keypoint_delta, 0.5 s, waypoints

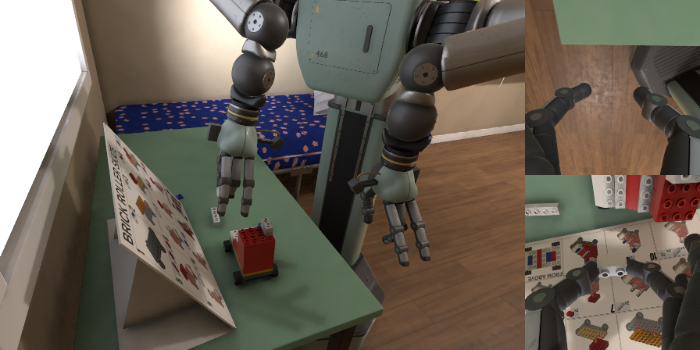R -62 350 538, -22 97 -12, 34 -4 -94, 24, tips 0 -22 144, 23 78 145, 0 20 146, -23 77 145. L 257 399 495, 0 100 0, -31 0 95, 44, tips 0 32 145, 23 -103 129, 0 -30 147, -23 -103 129. Base. Camera 530, 3 50 86, 100 -5 0

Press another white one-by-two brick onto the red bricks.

R548521437507500488494501516t500531485i500500500m500457473r500500500 L500500500501500496499500504t500500500i500500500m500499499r500501501
